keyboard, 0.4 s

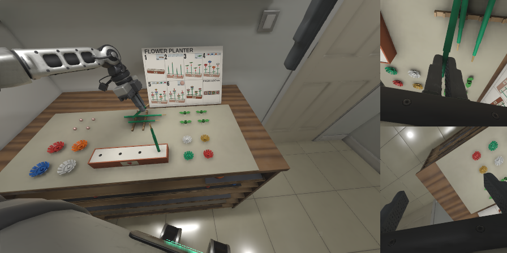R 191 60 158, 0 100 0, -97 0 26, 110. L -205 349 429, 32 94 -11, 10 8 99, 7. Base. Camera 469, 0 74 68, 100 0 0

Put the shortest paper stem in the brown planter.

L> d1 r19 s59 k2 e3 l16 x7
